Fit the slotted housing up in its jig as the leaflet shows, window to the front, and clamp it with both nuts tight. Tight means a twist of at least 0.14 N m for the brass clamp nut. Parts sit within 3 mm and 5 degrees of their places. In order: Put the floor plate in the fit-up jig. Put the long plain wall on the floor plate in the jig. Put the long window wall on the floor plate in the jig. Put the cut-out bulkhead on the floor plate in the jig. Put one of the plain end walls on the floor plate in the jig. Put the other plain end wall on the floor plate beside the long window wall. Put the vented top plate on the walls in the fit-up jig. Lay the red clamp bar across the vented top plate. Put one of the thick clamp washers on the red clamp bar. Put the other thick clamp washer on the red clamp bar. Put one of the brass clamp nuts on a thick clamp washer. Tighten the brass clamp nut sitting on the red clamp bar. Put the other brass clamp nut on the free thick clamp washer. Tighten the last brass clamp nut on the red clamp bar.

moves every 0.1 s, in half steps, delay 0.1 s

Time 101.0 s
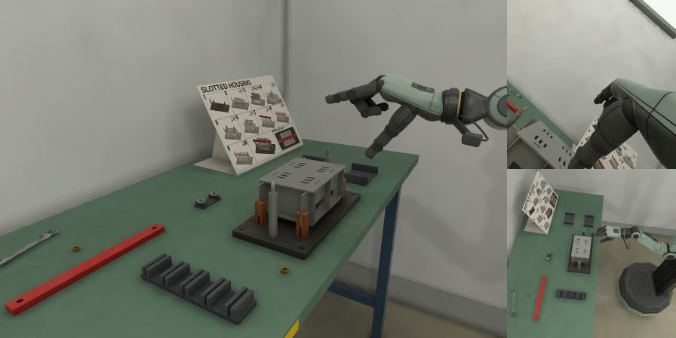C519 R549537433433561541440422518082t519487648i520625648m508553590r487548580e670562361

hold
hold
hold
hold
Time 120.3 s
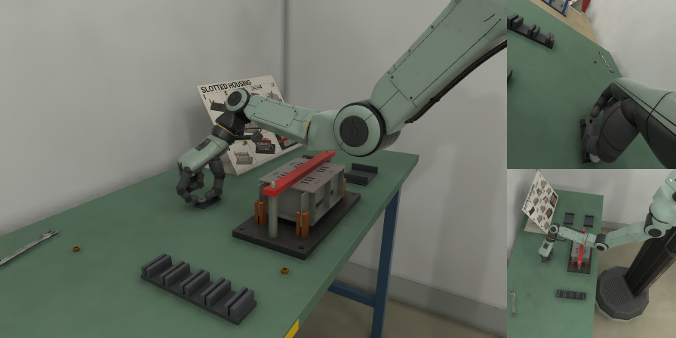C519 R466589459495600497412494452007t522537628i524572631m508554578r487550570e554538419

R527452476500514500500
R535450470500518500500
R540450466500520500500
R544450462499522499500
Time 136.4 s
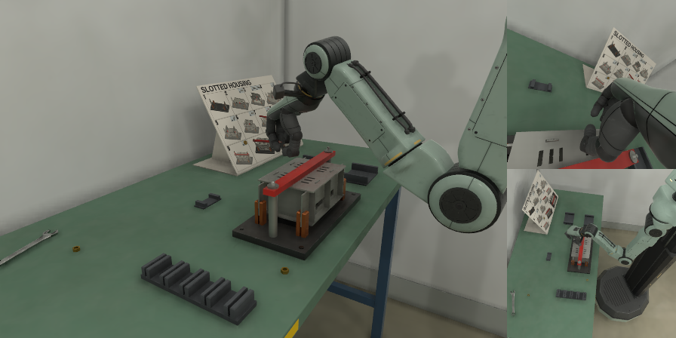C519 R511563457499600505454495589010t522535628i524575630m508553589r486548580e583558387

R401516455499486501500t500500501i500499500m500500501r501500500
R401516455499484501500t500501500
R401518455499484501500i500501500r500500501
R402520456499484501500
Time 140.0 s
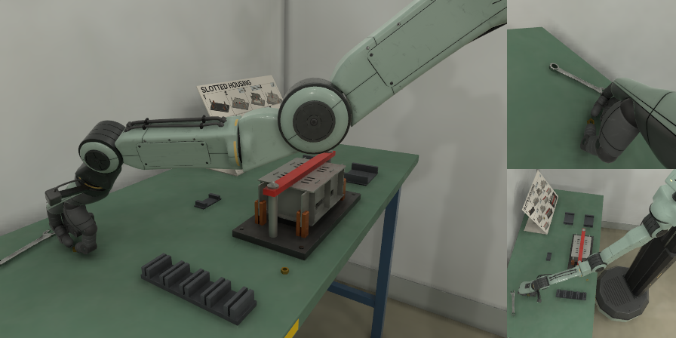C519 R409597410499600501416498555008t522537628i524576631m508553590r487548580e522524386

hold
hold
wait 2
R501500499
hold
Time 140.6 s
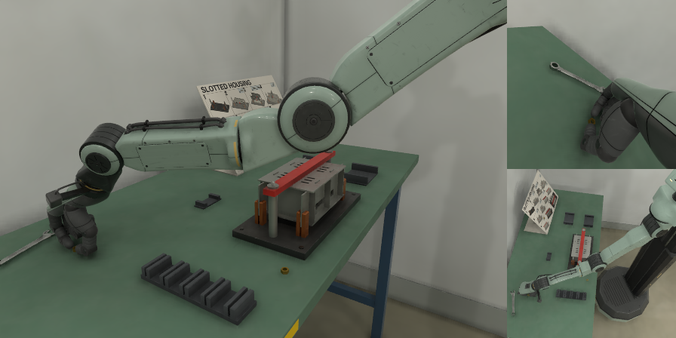C519 R409597410498600501416498555008t522537628i524576630m508553590r487548580e522524385

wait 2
Rt500503500i500497500
Rt500504500i500495500
hold
Rt500503500i501495500
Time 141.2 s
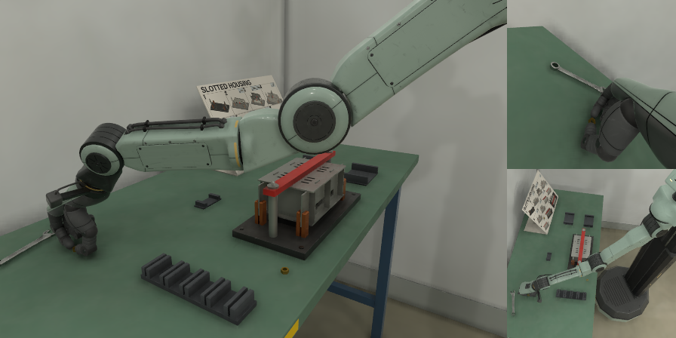C519 R409597410498600501416498555003t522540628i524572630m508553590r487548580e522525385

Ri501495500
Rt500499500i500500501
Rt500500499i500499499m500500499r500500499
R500502500t500502498i500498498m500499496r500500496
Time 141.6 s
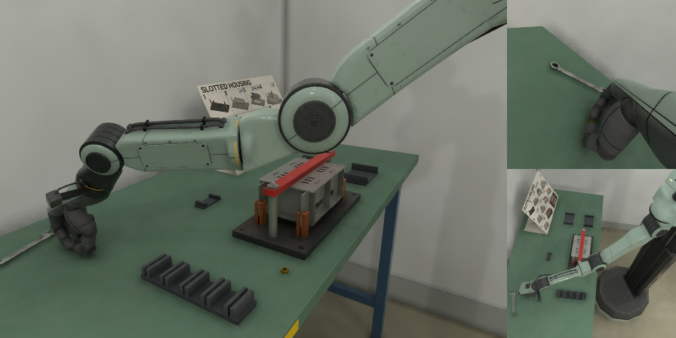C519 R409597410498600501416498555002t522540628i525569631m508553590r487548580e522525385

hold
Rt500503499i500497499m500500496r500500496
Rm500500496r500500497
Rm500500496r500500497
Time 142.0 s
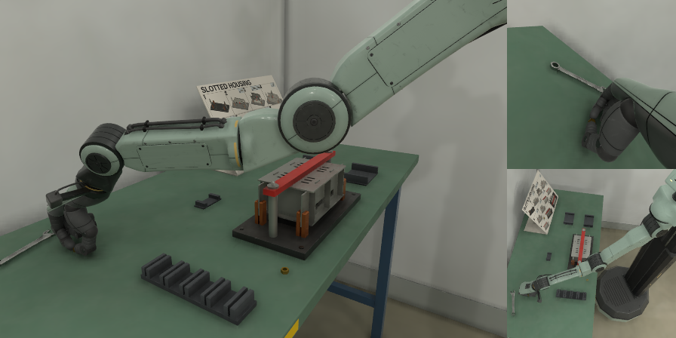C519 R409597410499600501416498555000t522541628i524569630m508552585r487548575e522524385

Rt501503499m500500496r500500497
R500498500i501497499m500500496r500501497
R500496500
R503484500m500501498r500501498
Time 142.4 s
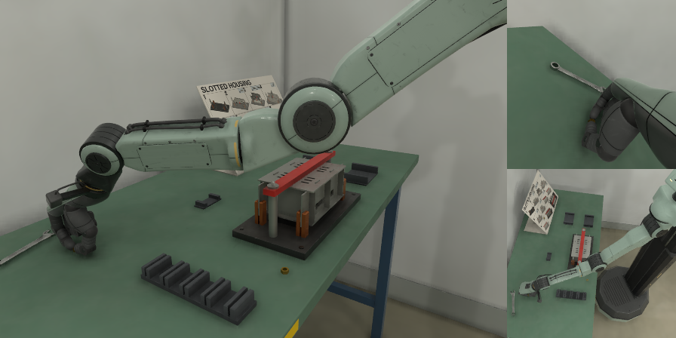C519 R409597410498600501416498555000t523541628i525569630m508552580r487549571e522525385

R510466499
R520454497i500496498m500501499r500501498
R533450493
R542448491
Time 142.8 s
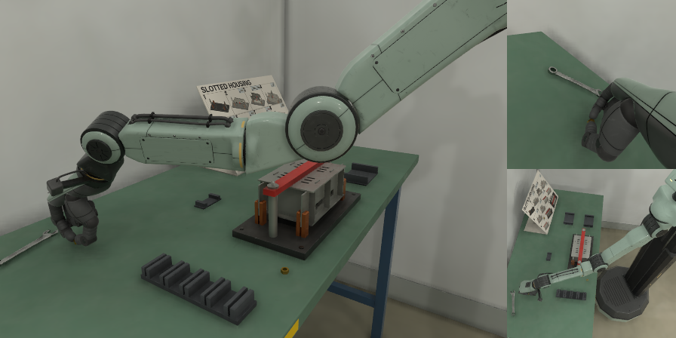C519 R413587409498600501416498555001t523541628i524568630m508554578r487550569e528531385

R542452491
R538460493
R527476496
hold
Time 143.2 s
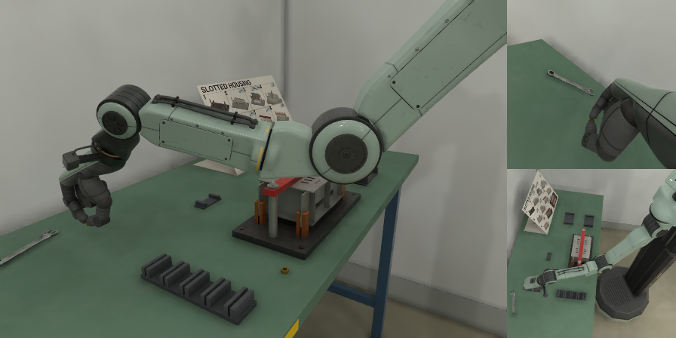C519 R421579408498600501416497555001t523541628i524568630m508554578r487550569e534537383

hold
hold
hold
B496500500
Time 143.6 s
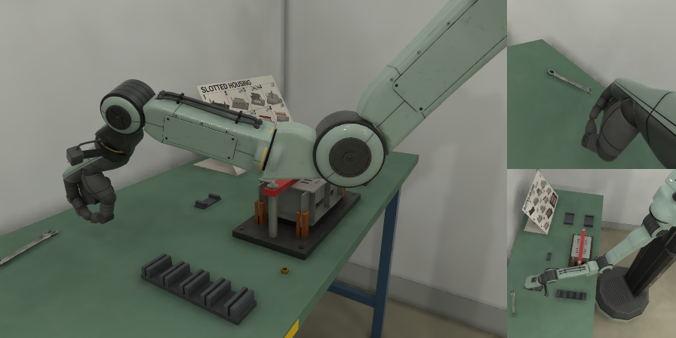C519 R421579408498600501416498555001t523541628i524568630m508554578r487550569e534537384

B488500500
B477500500
B466500500
B457500500
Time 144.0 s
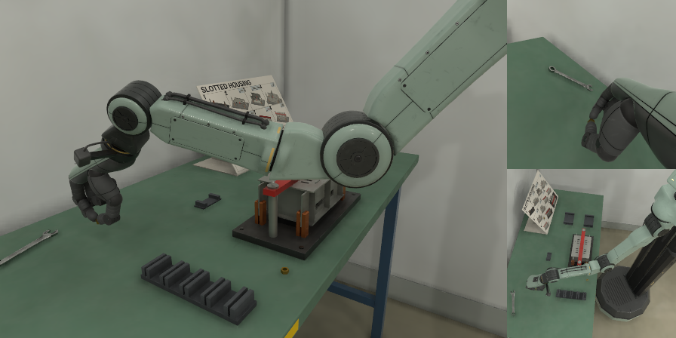C519 R428579408499600501416499555001t523541628i524568630m508554578r487550569e543537383

B450500500
B446500501
B444500501
B443500500
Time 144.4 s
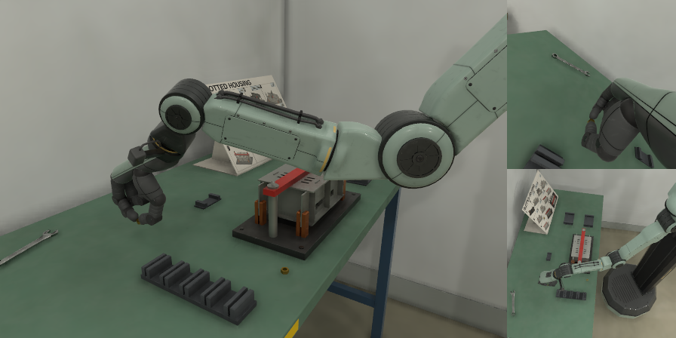C519 R454579405499600501416498555001t523541628i524568630m508554578r487550569e566537381

B445500500
B449500500
B456500500
B464500500
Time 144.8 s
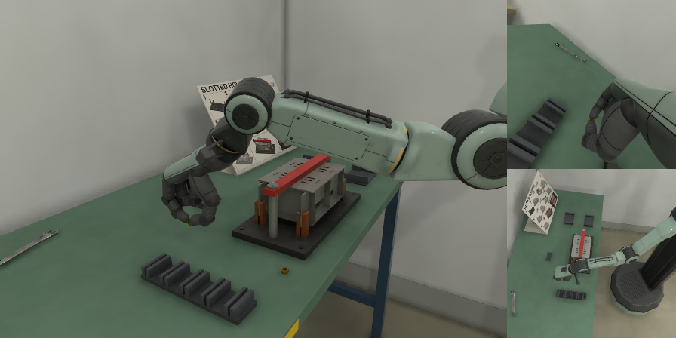C519 R477578403498600501416498555001t523541628i524568630m508554578r487550569e589537379

R497502500 B474500500
B485500500
hold
hold
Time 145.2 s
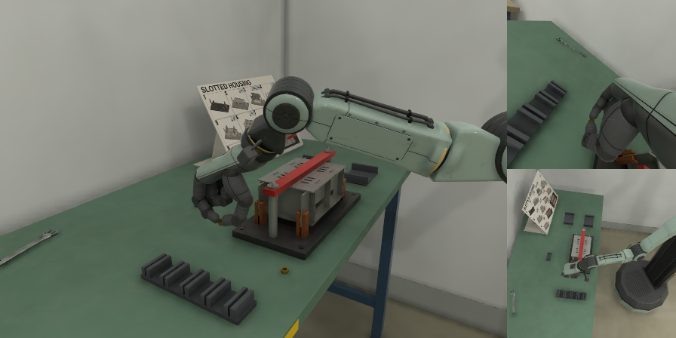C519 R484578402498600501416498555001t523541628i524568630m508554578r487550569e596537378

hold
hold
hold
hold
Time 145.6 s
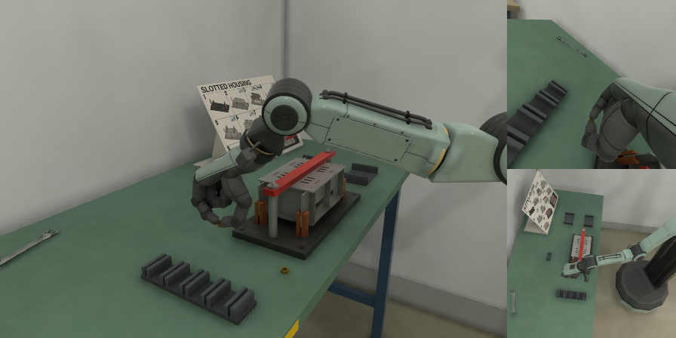C519 R484579402499600501416498555001t523541628i524568630m508554578r487550569e596537378

hold
hold
hold
hold
